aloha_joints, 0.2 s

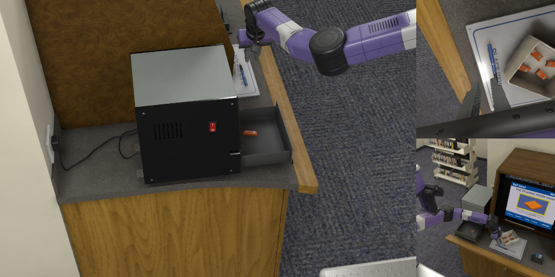R joints -87 68 90 68 104 64 -161, 763 482 982, 33 -1 -94, 0 100 -1, 21. Torso joints 615. Camera -905 855 2323, 69 -9 -72, -14 -99 -1
[-1.517, 1.182, 1.571, 1.193, 1.819, 1.108, -2.815, 0.19, 0.615]

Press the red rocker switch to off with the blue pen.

[-1.503, 1.181, 1.568, 1.173, 1.822, 1.098, -2.810, 0.19, 0.616]
